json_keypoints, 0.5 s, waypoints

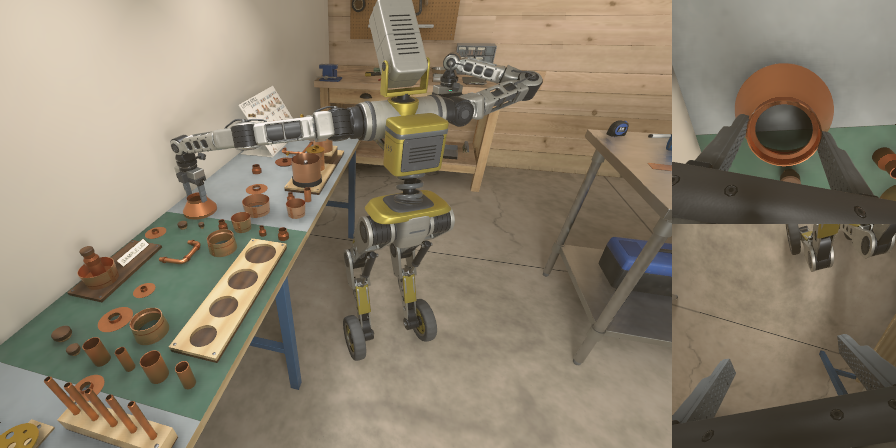R 262 -307 278, 0 0 -100, 0 100 0, 110. L 252 744 71, 0 1 -100, -74 -68 0, 74. Base. Camera -1003 526 720, 79 -22 -57, -28 -96 -2
{"right": {"points": [262.2, -307.1, 397.6, 262.1, -372.2, 277.7, 262.2, -242.2, 277.6]}, "left": {"points": [252.3, 743.2, 191.1, 217.2, 712.6, 71.0, 286.2, 775.8, 71.2]}, "base": [0.0, 0.0, 0.000]}

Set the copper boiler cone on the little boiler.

{"right": {"points": [261.9, -307.7, 397.6, 261.8, -372.7, 277.6, 261.9, -242.7, 277.6]}, "left": {"points": [262.2, 685.9, 261.0, 233.1, 659.7, 140.9, 291.3, 713.3, 141.1]}, "base": [-0.2, 0.0, 0.000]}
